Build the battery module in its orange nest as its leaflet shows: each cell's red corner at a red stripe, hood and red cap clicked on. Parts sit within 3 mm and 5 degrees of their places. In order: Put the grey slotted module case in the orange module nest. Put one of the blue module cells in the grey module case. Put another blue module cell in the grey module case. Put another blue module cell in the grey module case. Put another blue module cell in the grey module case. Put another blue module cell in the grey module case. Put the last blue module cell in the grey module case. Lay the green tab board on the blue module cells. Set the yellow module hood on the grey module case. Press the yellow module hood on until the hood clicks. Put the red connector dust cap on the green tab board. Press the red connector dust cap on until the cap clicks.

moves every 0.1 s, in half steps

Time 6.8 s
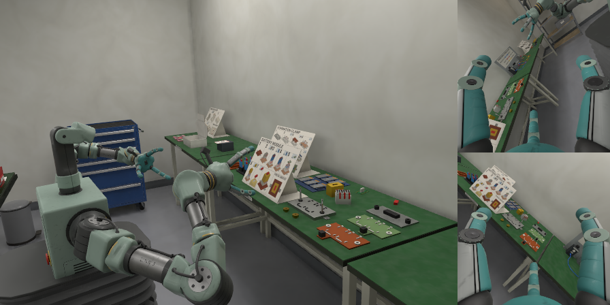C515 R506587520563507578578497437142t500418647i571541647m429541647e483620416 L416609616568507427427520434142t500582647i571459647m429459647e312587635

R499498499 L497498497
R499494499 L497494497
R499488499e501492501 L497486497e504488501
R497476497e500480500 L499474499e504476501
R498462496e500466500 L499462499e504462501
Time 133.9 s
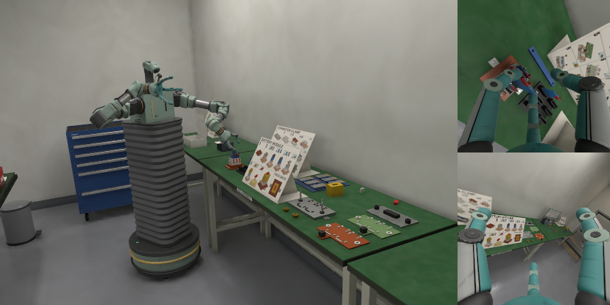C515 R422534749595507470470497405142t500418647i571541647m429541647e317567734 L502643845559575529571435527053t500540646i528484652m474483652e484581894

hold
L495500511493500498500
hold
hold
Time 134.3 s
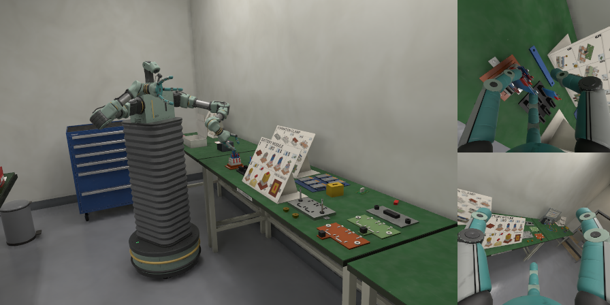C515 R422534749595507470470497405142t500418647i571541647m429541647e317567734 L502644847560576526570435529053t500540646i528484652m474484652e484582897

L498498501500500500500
hold
hold
L498512504502500499500
L497528502
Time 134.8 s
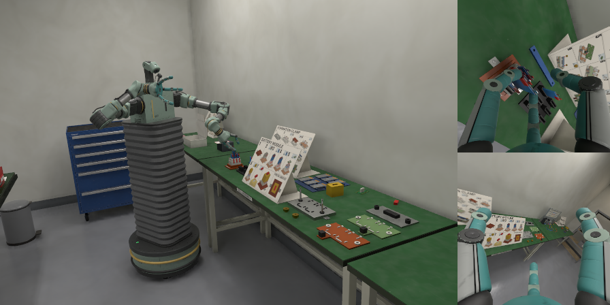C515 R422534749595507470470497405142t500418647i571541647m429541647e317567734 L502644847560576526570435529053t500540646i528484652m474484652e484582897

L497546502502498496500
L496552501501498494500
L494550502
L495540504499500496500
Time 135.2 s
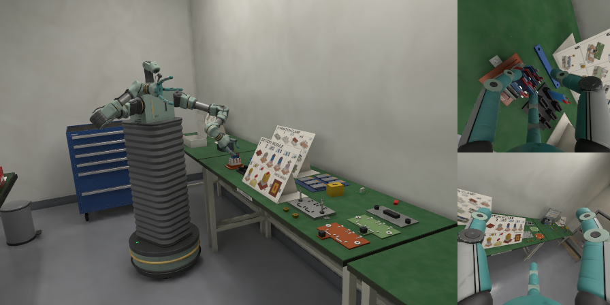C515 R422534749595507470470497405142t500418647i571541647m429541647e317567734 L501653847561574528568433529053t500540646i528484652m474484652e482588896

L497526502
hold
hold
hold
Li503498499m497499499
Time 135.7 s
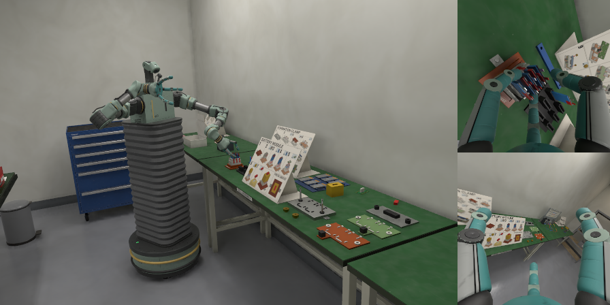C515 R421534749595507470470497405142t500418647i571541647m429541647e317567734 L501656847562573527567432529052t500540646i528484652m474484652e481591895

hold
hold
Li503498500m496497500
Li502499499m498498499
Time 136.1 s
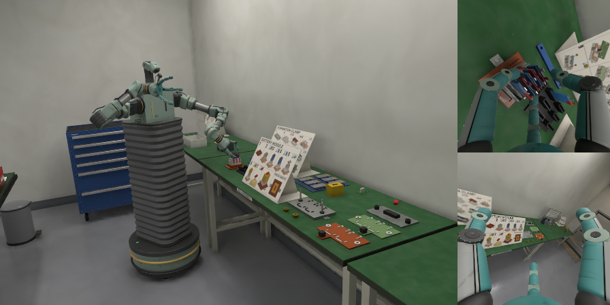C515 R422534749595507470470497405142t500418647i571541647m429541647e317567734 L501656846562573527567432529057t500540646i531482651m471483651e481591895

Li503499499m498499499
Li502499499m497499499
Li502499499m497499499
Li502498499
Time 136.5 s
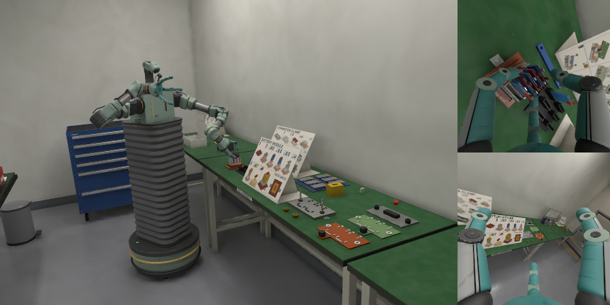C515 R422534749595507470470497405142t500418647i571541647m429541647e317567734 L501656846562573527567432529061t500540646i533481650m468481650e481591895

Li502498499m498499499
Li502499499m498499499
Li503499499m498499499
Li502499499m498499499
hold
L500488503i498501498m501500498
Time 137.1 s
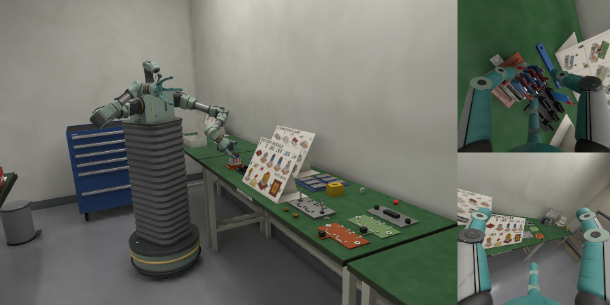C515 R422534749595507470470497405142t500418647i571541647m429541647e317567734 L501656846562573527567432529066t500540646i537479648m465480648e481591895

L500472503
L502450499
L508432491501500502500
L524426472504500505500
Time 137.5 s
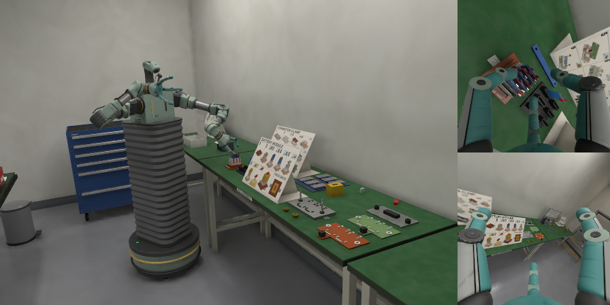C515 R422534749595507470470497405142t500418647i571541647m429541647e317567734 L502648846562574527568432529063t500540646i534480647m466480646e483586895

L547430446507498510500
L565448423505498511500
L574472408502500509500
L573494410495502504500
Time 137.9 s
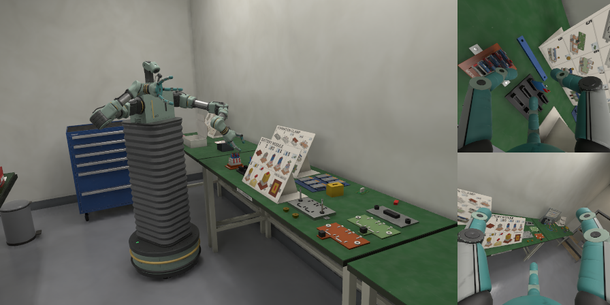C515 R422534749595507470470497405142t500418647i571541647m429541647e317567734 L512641833557576530571435528063t500540646i534480647m466480646e482581886

L567510419493502500500
L554516435490502497500
L542516452
L526512468
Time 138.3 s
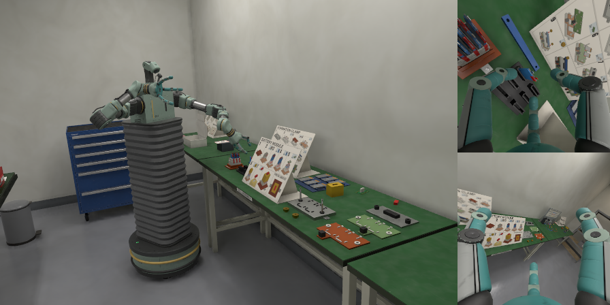C515 R422534749595507470470497405142t500418647i571541647m429541647e317567734 L521643822558577527571436530063t500540646i534480647m466480646e477585876

L514506485496502498500
L504502495
hold
hold
hold
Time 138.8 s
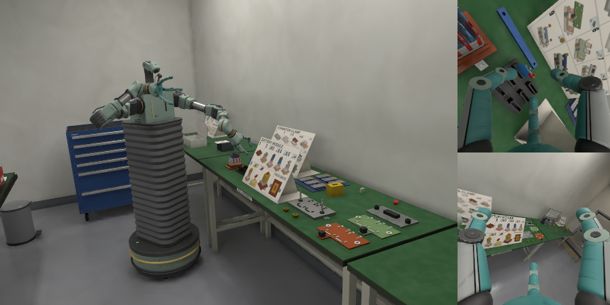C515 R422534749595507470470497405142t500418647i571541647m429541647e317567734 L522644820559577526571436530063t500540646i534480647m466480646e476585874

hold
L508508507m499500500
L514520509
L523534515
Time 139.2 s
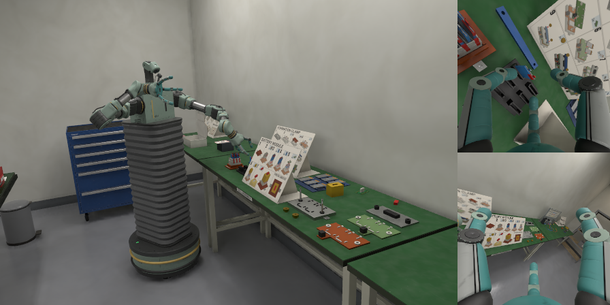C515 R421534749595507470470497405142t500418647i571541647m429541647e317567734 L524646820558577526571436530064t500540646i534480647m466480646e476586874

L530542518
L533544518
L531544519
L526536515
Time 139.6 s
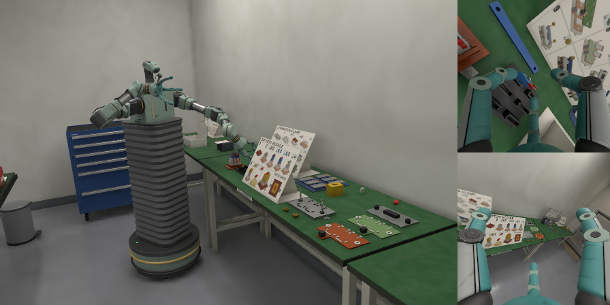C515 R422534749595507470470497405142t500418647i571541647m429541647e317567734 L529654823558577526571436530064t500540646i534480647m466480646e474589873

L522528513
hold
L506506508499500498500
hold
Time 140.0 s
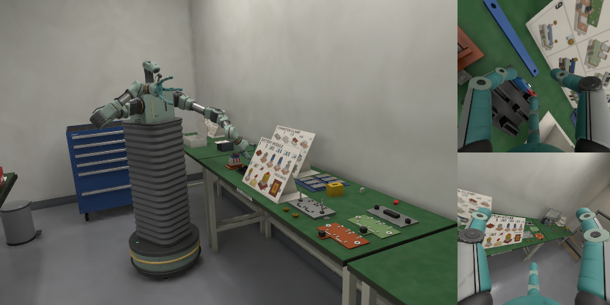C515 R422534749595507470470497405142t500418647i571541647m429541647e317567734 L532657824559577526571436530064t500540646i534480647m466480646e473591873

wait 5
L497496502
hold
hold
L495496504
L495496504500502503500
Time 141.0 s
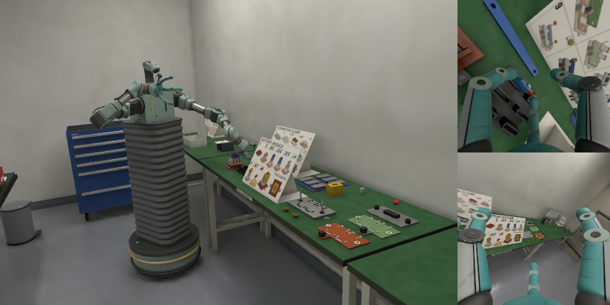C515 R422534749595507470470497405142t500418647i571541647m429541647e317567734 L532657824559577525570436531064t500540646i534480647m466480646e474591873

hold
L498496504
hold
hold
Li498501501m502501501
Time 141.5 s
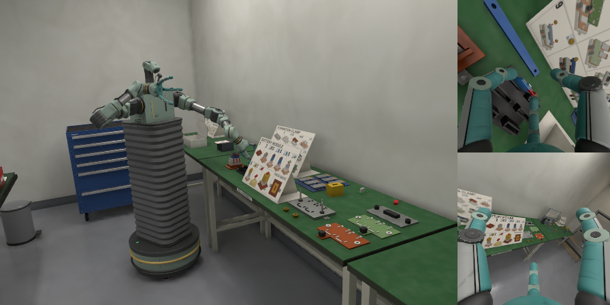C515 R422534749595507470470497405142t500418647i571541647m429541647e317567734 L531657824558577525571437530063t500540646i534481647m466480647e474591873

hold
Li498501501
Li498501501m502501501
Li498501501m502501501
Li498501501m502501501
Li498501501m502502501
Li498501501m502502501
Li498501501m502501501
Li498501501m503501501
